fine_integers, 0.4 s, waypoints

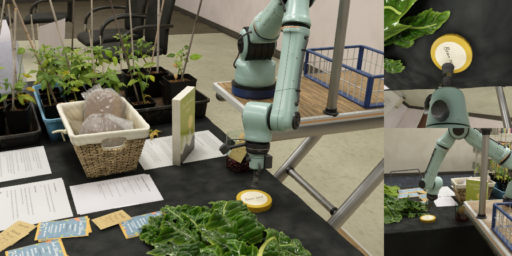R 474 434 52, 9 21 -97, -7 -97 -21, 40. Camera 997 1488 705, -28 -88 -38, -95 30 1
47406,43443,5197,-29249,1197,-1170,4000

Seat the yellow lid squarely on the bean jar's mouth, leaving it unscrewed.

47644,43789,1558,-30254,1232,-636,0
